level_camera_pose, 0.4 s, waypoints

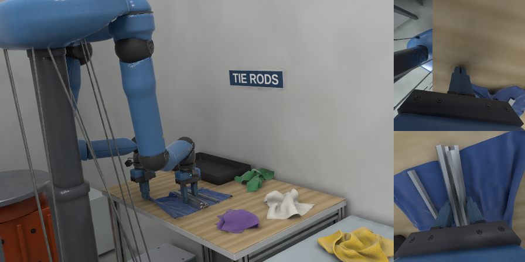R -90 669 1763, 0 100 0, -85 0 -53, 35. L -280 663 1832, 0 100 0, 80 0 60, 2. Base. Camera 1544, -2 22 98, 100 9 0
R478667691500600500415500447035 L430666708500600500580500560002 B500500500

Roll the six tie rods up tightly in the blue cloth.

R479667688500600500415500447030 L430666708500600500580500560004
